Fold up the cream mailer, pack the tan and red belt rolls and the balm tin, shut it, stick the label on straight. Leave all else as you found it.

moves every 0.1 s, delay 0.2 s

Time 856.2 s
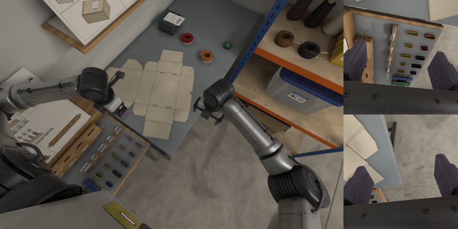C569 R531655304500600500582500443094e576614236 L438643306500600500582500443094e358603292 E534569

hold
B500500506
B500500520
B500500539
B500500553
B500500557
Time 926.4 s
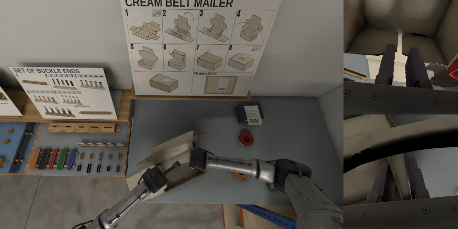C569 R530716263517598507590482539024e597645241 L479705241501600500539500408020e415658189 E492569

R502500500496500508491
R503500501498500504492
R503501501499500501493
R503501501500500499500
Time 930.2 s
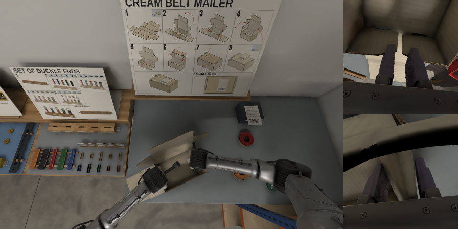C569 R529717262514599506591484538042e597645241 L478705241501600500539500408019e415658189 E492569

R503501501
R502500500
R502500501499500501490
R502500500497500505490
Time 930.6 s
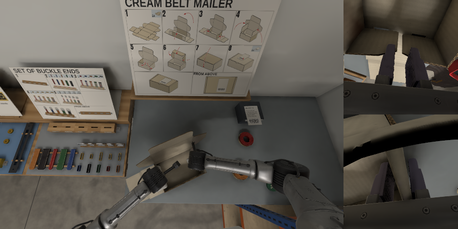C569 R530717263520598509590478538025e596646241 L478705241501600501539500408019e415658189 E492569

R500500500496500509490
R500500500496500510491
R500500500496500509493
R501500500498500505494
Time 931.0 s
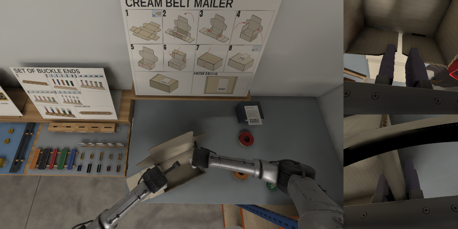C569 R530717263510599504592490539014e599645241 L478705241501600501539500408019e415658189 E492569

hold
hold
R503503501502501495513
R503506501503500493500
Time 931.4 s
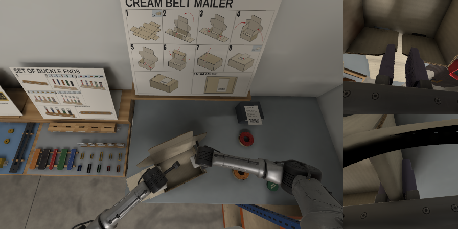C569 R529716263502600501592498539009e602643240 L478705241501600501539500408019e415658189 E492569

R504505501504500491500
R504504501505500489500
R504504501505500488500
R502503501504500491497
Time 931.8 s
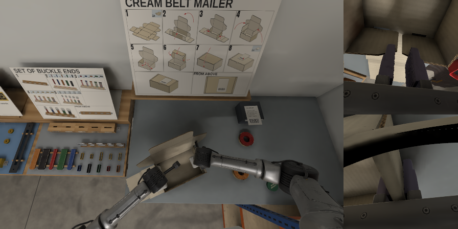C569 R530717263508600504592491539017e601644240 L478705241501600501539500408019e415658189 E492569

R500503500503501494500
hold
hold
hold
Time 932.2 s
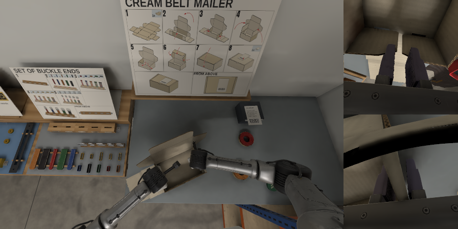C569 R530717263518598508590480538020e597646241 L478705241501600501539500408019e415658189 E492569

R502505500500500499500
R502508500
R502510500
R501511500500500499500
R502511500
R502511500501500498504
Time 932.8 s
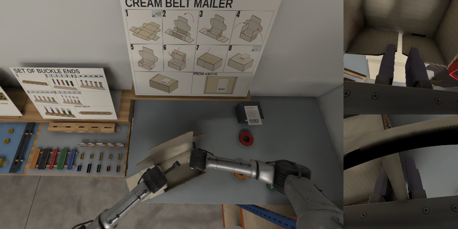C569 R530718263518598508590480538020e597646240 L478706241501600501539500408019e415658189 E492569

hold
R502511500501500497500
Re495502503
hold
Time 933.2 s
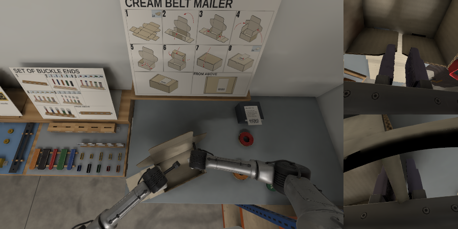C569 R530718263518598508590480538020e597646240 L478706241501600501539500408019e415658189 E492569

hold
hold
hold
hold
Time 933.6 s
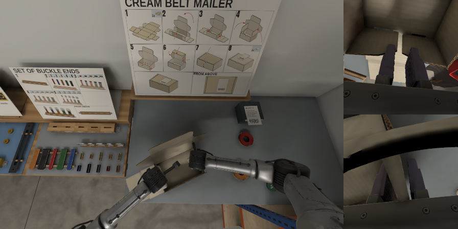C569 R530718263520598508590479538024e596646241 L478705241501600501539500408019e415658189 E492569

R501507500
R501503500
R502501500501500497500
R503501501502500496500
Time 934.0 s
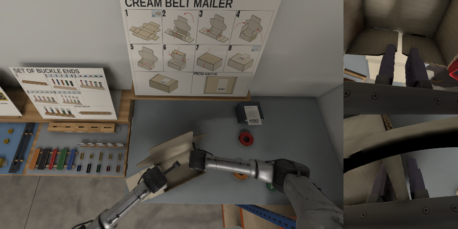C569 R531718263520598508590479538024e596646241 L479705241501600501539500408019e415658189 E492569

hold
R502503500501501498500
R502505500
R502508500
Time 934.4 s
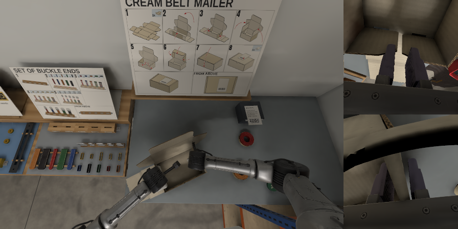C569 R531717263523597510589475538024e596646242 L478705241501600500539500408019e415658189 E492569

R502510500
R502511500
R502512500
hold
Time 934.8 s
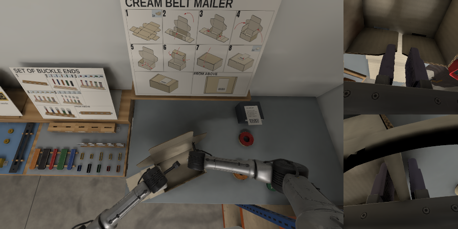C569 R531718263523597510589475537024e595646241 L478705241501600501539500408019e415658189 E492569

R502511500
hold
hold
R502508500
R502506500
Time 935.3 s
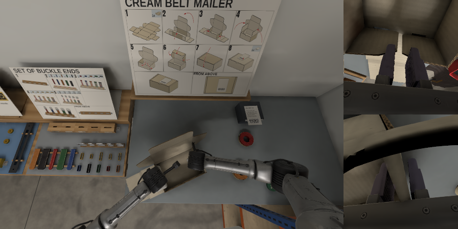C569 R531718263523597510589475537024e595646241 L478705241501600501539500408019e415658189 E492569

R503505501501500497500
R504505501502500495500
R505505501503500493500
R505505502503500493500
R506507502
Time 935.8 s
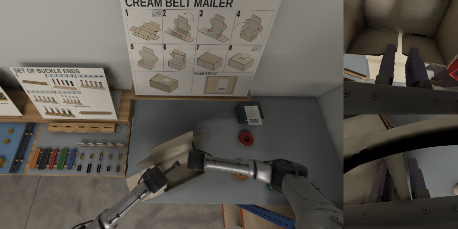C569 R531717263526596511588472537026e594647242 L478705241501600501539500408019e415658189 E492569

R505510502
R505510501501500497500
hold
hold
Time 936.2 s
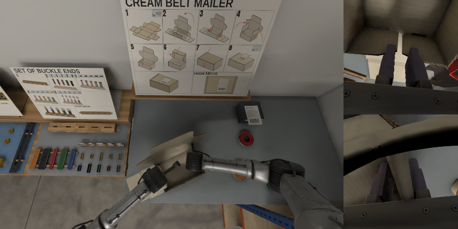C569 R531718263529595512587469537027e593647242 L478705241501600501539500408019e415658189 E492569

R504509501500501500500
R502509500498501504500
R501510499497500506500
R501511500498500506500
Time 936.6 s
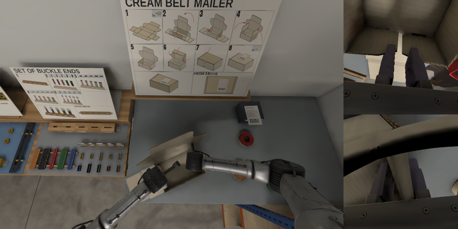C569 R531718263527595511588470537026e594647242 L478705241501600501539500408019e415658189 E492569

R502511500
R503511500499500501500
hold
hold
